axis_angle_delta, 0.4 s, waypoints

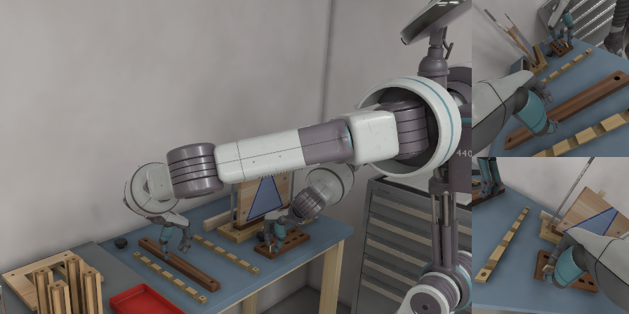R 474 74 41, 10 1 -100, 97 -24 9, 7, tips 21 38 153, 23 77 155, 9 54 93. L 657 360 54, 2 0 -100, 1 100 0, 48, tips 21 -24 154, 30 -92 155, 6 -93 154. Base. Camera -468 1262 894, 65 -68 -33, -72 -70 3

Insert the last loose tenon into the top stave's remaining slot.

right position: 0.0 0.0 0.1; gripper: 0.0; thumb: 0.0 0.6 0.0; index: 0.0 -0.4 0.0; middle: 0.0 0.0 0.0
left position: 0.0 0.0 0.0; gripper: 4.8; thumb: 0.0 0.0 0.0; index: 0.0 0.0 0.0
